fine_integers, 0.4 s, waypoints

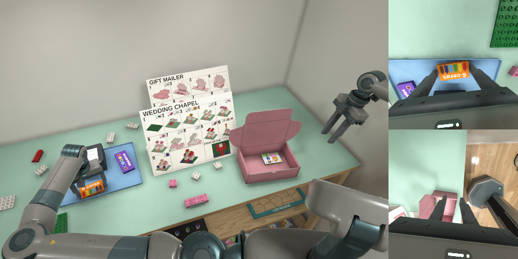R 648 -203 213, -8 25 -97, -96 -29 0, 41. L 406 746 21, 11 8 -99, -58 82 1, 102. Base. Camera -167 222 987, 71 10 -70, 13 -99 -1
64772,-20296,21272,-23825,17742,3167,4069,40563,74629,2103,-9119,28724,714,10237,0,0,0

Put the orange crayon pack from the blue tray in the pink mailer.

64776,-20306,21262,-23824,17741,3169,4069,40953,73303,4061,-9122,28740,709,7799,4,-1,1
